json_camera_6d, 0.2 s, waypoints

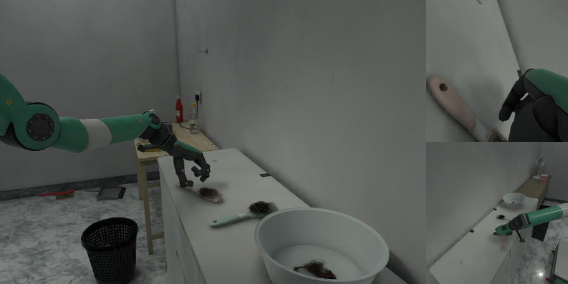R -49 144 1082, 36 93 -8, 69 -21 69, 21, tips 24 29 132, 25 86 135, 8 54 92. Camera 477, -3 -96 -28
{"arm": {"position": [-0.049, 0.144, 1.082], "rotation": [-0.621, 0.303, 0.722, 0.694, -0.214, 0.687], "gripper": 0.021, "thumb": [0.024, 0.029, 0.132], "index": [0.025, 0.086, 0.135], "middle": [0.008, 0.054, 0.092]}}

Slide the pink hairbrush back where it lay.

{"arm": {"position": [-0.050, 0.166, 1.090], "rotation": [-0.624, 0.297, 0.723, 0.692, -0.218, 0.688], "gripper": 0.020, "thumb": [0.024, 0.029, 0.132], "index": [0.025, 0.087, 0.135], "middle": [0.009, 0.054, 0.093]}}
